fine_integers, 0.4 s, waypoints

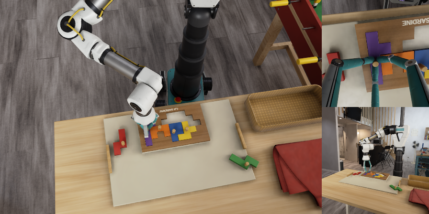R 467 -235 47, -6 4 -100, 45 89 1, 8, tips 0 -9 199, 8 5 199, -11 6 199. Base. Camera 960 -214 1199, -46 3 -89, 1 100 3
46664,-23465,4702,-7049,-29961,-417,768,0,-925,19911,797,484,19892,-1063,586,19901,0,0,0

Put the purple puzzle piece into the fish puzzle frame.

46802,-23587,5955,-7041,-29960,-424,1402,0,-1309,19951,1104,654,19937,-1380,780,19949,-1,16,1
